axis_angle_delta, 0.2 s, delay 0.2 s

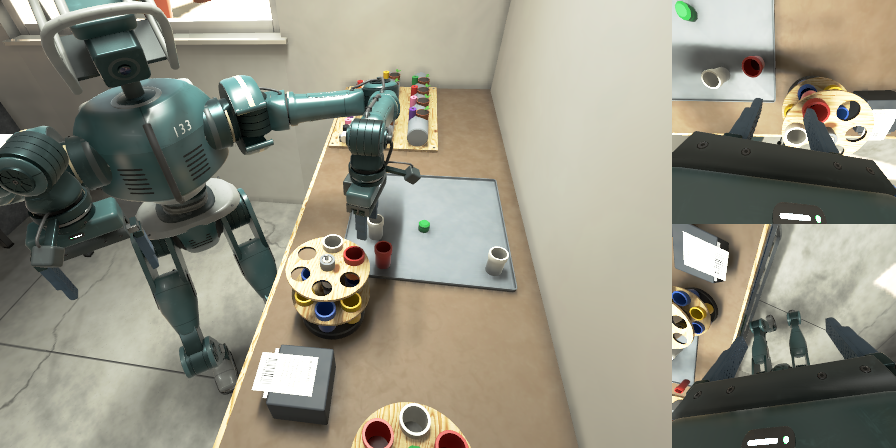R 398 -124 333, 0 0 -100, 0 -100 0, 110. L 402 336 218, 0 0 -100, 64 -76 0, 58. Base. Camera 905 37 777, -66 30 -69, 46 88 -6

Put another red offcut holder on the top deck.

right position: 0.0 0.0 0.0
left position: -3.2 5.7 -6.9; rotation: -0.01 0.03 -1.00 4.5
base: 0.0 0.0 0.0
